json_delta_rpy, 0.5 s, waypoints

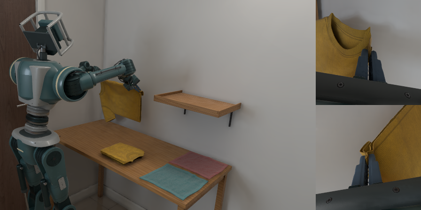R 696 -134 384, 80 -7 -60, -50 47 -73, 4. L 737 298 390, 81 -6 -58, 58 -6 81, 4. Base. Camera -790 -1308 754, 81 54 -24, 57 -82 8

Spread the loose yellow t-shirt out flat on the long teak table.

{"right": {"position": {"x": 7.9, "y": 0.8, "z": -7.2}, "rotation": {"roll": 0.7, "pitch": -0.4, "yaw": 2.1}, "grip": 0.02}, "left": {"position": {"x": -6.2, "y": 1.8, "z": -8.1}, "rotation": {"roll": 0.1, "pitch": 0.0, "yaw": 2.0}, "grip": 0.02}, "base": {"forward": 0.0, "left": -0.2, "turn_left": 0.0}}
